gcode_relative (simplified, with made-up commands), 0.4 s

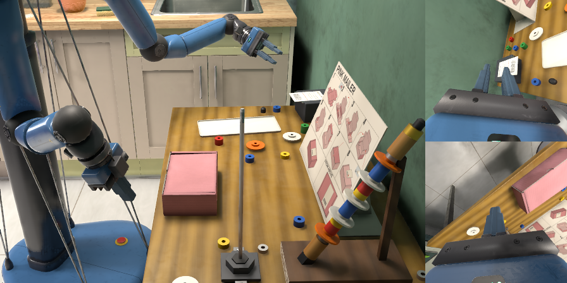R 422 -304 134, 26 33 -91, 0 94 34, 0. L 555 530 203, 87 -35 -35, -44 -23 -87, 28. Base. Camera 920 -1081 753, -31 82 -48, 94 34 -2

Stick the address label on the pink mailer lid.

T2 G91 G1 X17.6 Y-1.1 Z-80.0
